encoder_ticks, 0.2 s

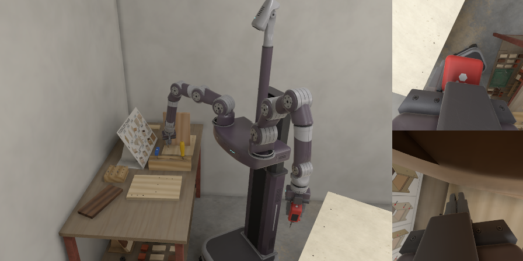R joints 60 77 1 91 58 -17 -22, 248 -636 816, -5 -42 -90, -99 13 -1, 6. L joints 86 21 24 123 0 12 -35, 82 474 995, 0 0 -100, 77 -64 0, 46. Torso joints 817. Base. Camera 899 1218 1908, -38 -81 -45, -90 43 0
2736,2924,2056,3082,2707,1849,1797,6,3022,2291,2319,3445,2051,2182,1645,46,817,0,0,2048

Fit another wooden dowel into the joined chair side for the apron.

2737,2935,2056,3071,2707,1850,1796,0,3023,2289,2319,3446,2052,2182,1644,36,818,0,0,2048
